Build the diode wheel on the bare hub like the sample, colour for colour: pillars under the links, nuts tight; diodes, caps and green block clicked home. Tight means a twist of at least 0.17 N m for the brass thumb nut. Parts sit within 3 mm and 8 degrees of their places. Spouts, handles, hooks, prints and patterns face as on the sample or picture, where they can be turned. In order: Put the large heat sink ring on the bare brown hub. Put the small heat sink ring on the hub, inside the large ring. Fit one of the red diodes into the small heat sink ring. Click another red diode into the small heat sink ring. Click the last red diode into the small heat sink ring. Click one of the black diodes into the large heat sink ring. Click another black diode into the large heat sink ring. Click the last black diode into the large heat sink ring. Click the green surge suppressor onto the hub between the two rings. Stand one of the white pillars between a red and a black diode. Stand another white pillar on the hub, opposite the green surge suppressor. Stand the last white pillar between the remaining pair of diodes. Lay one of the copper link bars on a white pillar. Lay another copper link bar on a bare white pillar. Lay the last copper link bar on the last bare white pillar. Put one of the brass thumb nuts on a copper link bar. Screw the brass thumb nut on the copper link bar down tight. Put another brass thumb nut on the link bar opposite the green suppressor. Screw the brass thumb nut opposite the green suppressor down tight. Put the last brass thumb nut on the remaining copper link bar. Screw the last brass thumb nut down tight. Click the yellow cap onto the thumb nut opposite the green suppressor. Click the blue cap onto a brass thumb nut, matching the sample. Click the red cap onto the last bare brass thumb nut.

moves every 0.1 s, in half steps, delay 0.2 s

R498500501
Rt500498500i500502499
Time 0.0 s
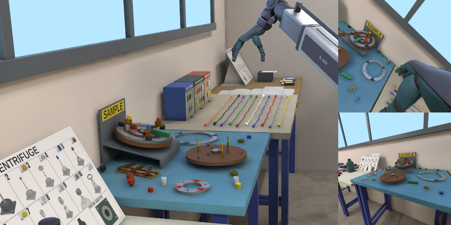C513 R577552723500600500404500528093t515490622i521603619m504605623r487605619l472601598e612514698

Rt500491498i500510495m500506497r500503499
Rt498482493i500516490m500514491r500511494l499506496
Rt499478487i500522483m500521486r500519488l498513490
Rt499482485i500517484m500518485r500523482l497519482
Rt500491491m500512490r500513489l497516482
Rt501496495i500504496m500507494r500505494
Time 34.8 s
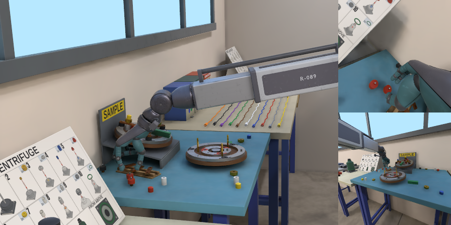C513 R463620606500600500401500512032t515524622i523571623m506571623r491531578l481532570e516567604

R499518503498498501500
R499520503
R501518502
R501516502
R501512502
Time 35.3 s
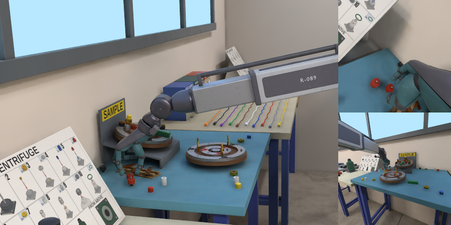C513 R463624606500600499401500511032t515524622i523571623m506571623r491531578l481532570e516570605

R499506503
hold
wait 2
R500500500t500504500i500496500m500497500
Rt500505500i500495500m500496500
Rt500505500i500495500m500496500
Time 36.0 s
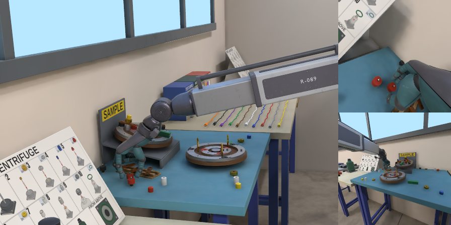C513 R463626606500600499401500511032t515524622i523571623m506571623r491531578l481532570e516572605

Rt500504500i500495500m500496500
Rt500504500i500495499m500496500
Ri500494499m500496500
Rt500499500i501500500m500496500
Ri500502500m500495500
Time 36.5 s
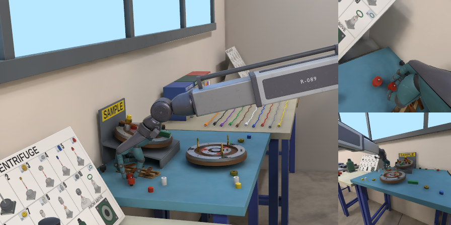C513 R463626606500600499401500511019t515530622i524564623m506565623r491531578l481532570e516572605

Rt500507498i499499500m500498499l501500500
Rt501514496i499495499m500497498r501499496l502499496
R499498503t500511497i499497499m500499498
R499492503t500508498i499497499m500496498r500499496l502499496
R501484502t501509497i499495499m499494498r500499496l502500496
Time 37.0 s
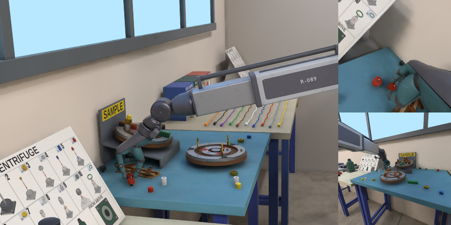C513 R463626606500600499401500511016t515532622i524563623m506563623r491531577l482532569e516572605

R503474503500502500500t501510497i499494499m499493498r500499496l501500496
R506458506500506500500r500499496l501499496
R514444510500510500500t501511497i499494499r500499496l501499496
R530436522500520500500t501511496r500499496l501500496
R552434536500536500500r500499496
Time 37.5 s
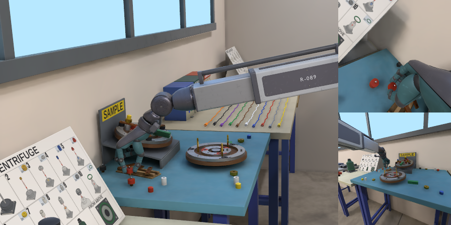C513 R464620606500600499401500513015t515533622i523563623m506563623r492529571l483531562e516567604

R571442551500552500500t501512495i500494498m500493497r500499496
R587454562500564500500t501514495i499493498m500492497r500500496l500500499
R598468569499572498500t501516495i499492498
R603478572499576498500t501516494m500491496
R606488573501576497500i499491498r500500497
